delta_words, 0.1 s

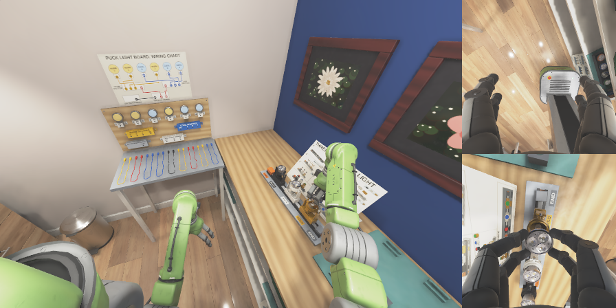R 399 598 434, 0 100 -2, -87 -1 -50, 32, tips 19 -24 146, 18 24 146, -18 23 146, -18 -22 146. L -161 717 314, 0 100 0, 98 0 -22, 126, tips 18 74 147, 18 -74 147, -18 -74 147, -18 74 147. Base. Camera 795, 0 62 78, 100 0 0

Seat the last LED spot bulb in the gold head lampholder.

R left 2 down 18 away 3 tipaway 1 close 15t499515495i500477492m500479493r500521492 L up 1 near 1 tipaway 0 B500500500
